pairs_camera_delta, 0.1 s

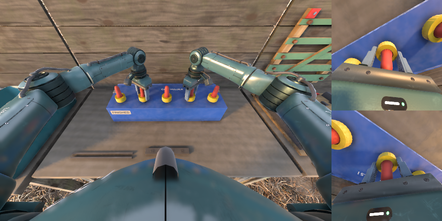R 137 -84 610, 0 67 74, -72 52 -47, 54. L -124 -83 610, -1 68 74, -77 -47 42, 54. Base. Head 0 48. Camera 555, 0 -67 -74

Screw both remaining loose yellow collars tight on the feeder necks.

R: position x=-2 y=-1 z=+2 rotation rx=+0.0 ry=+17.0 rz=+19.5 grip=-4 | L: position x=+1 y=+0 z=+1 rotation rx=+0.0 ry=+17.6 rz=+19.4 grip=-5 | base forward=+0 left=+0 turn_left=+0.0 | head pan=+0.0 tilt=-0.1
